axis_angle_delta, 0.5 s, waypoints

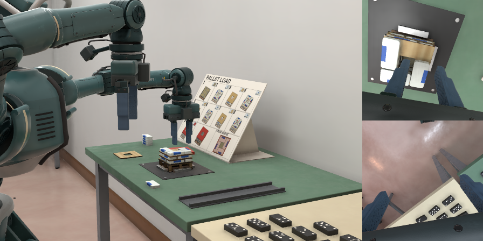R 353 -221 272, 0 0 -100, 0 100 0, 110. L 435 391 90, 0 0 -100, 87 49 0, 40. Base. Camera 508 -1239 456, -5 98 -18, 100 5 0

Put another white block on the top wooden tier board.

right position: 0.0 0.0 0.0
left position: -8.2 17.2 -0.5; rotation: 0.08 0.94 -0.34 0.1
base: 0.0 0.0 0.0
